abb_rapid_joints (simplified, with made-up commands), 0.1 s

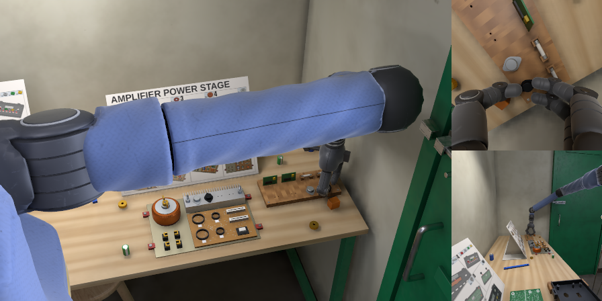R joints 69 90 -102 82 -54 3 122, 466 -921 25, 5 -4 -100, 78 -63 6, 16, tips 0 -20 159, 15 18 160, -15 19 160. Torso joints 831. Base. Camera -591 -313 1180, 73 -21 -65, -27 -96 -1
MoveAbsJ [68.5,90.1,-101.7,81.5,-53.9,2.5,121.8], v10, fine, tool0;
g_MoveTo 15.6;
Set_thumb [0.0,-19.8,158.5];
Set_index [15.2,17.8,159.9];
Set_middle [-15.2,18.7,160.2];
Set_torso [830.7];
Set_base [0.0,0.0,0.0];

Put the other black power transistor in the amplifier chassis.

MoveAbsJ [68.0,89.9,-102.0,81.3,-53.0,2.6,121.9], v40, fine, tool0;
g_MoveTo 15.8;
Set_thumb [0.0,-19.6,158.4];
Set_index [15.2,18.0,159.8];
Set_middle [-15.2,19.0,160.1];
